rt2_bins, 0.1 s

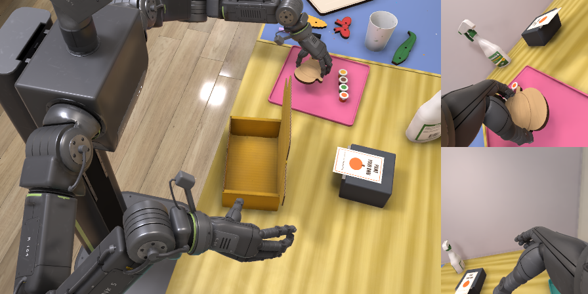R 474 -278 410, 37 74 -56, 91 -40 9, 81, tips 13 -10 103, 18 89 104, 3 90 105, -11 90 102, -24 88 86. L 529 409 76, 2 0 -100, -96 28 -2, 69, tips 13 1 105, 18 -79 105, 3 -84 105, -11 -81 102, -23 -76 91. Base. Camera 479 -613 1091, -13 55 -82, 98 22 0

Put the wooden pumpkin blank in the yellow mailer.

0 128 128 128 128 128 128 0 128 128 128 128 128 128 128 128 128 128 128 128 128 128 128 111 122 132 128 129 118 82 128 128 128 128 128 128 128 128 128 128 128 128 128 128 128 128 128 128
